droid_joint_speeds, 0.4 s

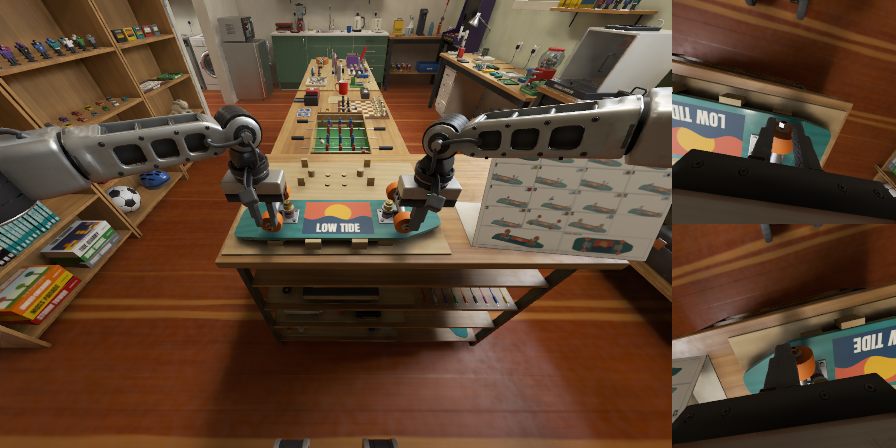R joints 103 36 -117 90 -79 71 -129, 489 -184 102, 0 1 -100, 2 100 1, 0. L joints 89 36 -93 89 -91 86 -127, 489 158 115, 0 0 -100, 1 100 0, 24. Torso joints 457. Base. Head 0 45. Camera 122 -1 473, 71 0 -71, 0 -100 0

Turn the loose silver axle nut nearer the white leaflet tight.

[-0.04, -0.10, 0.02, -0.04, 0.00, -0.01, 0.07, 1.00, 0.00, 0.00, 0.00, 0.00, 0.00, 0.00, 0.00, 0.78, 0.000, 0.000, 0.000, 0.000, 0.00, 0.00]
